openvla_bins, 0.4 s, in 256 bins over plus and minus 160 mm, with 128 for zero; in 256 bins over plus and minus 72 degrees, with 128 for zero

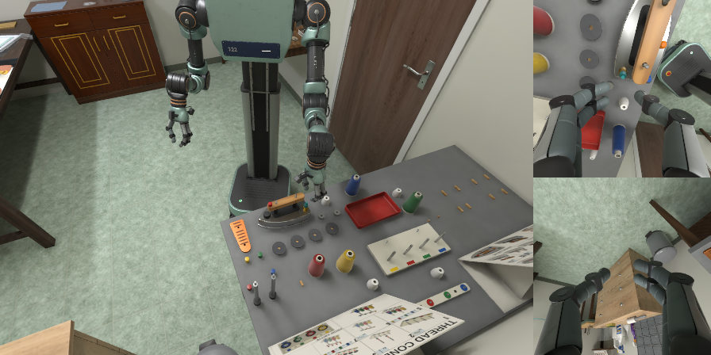R -368 -152 1125, -15 88 45, 88 33 -35, 32, tips 0 -25 145, 12 24 147, -12 24 147. L 161 53 982, 1 66 76, -51 -65 57, 34, tips 0 26 145, 12 -25 146, -12 -25 147. Base. Camera 942, 0 -65 -76

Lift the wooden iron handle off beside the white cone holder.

128 128 128 128 128 128 65 128 128 128 128 128 128 128 128 128 70 129 125 129 137 138 68 128 128 128 128 128 128 128 128 128 128 128 128
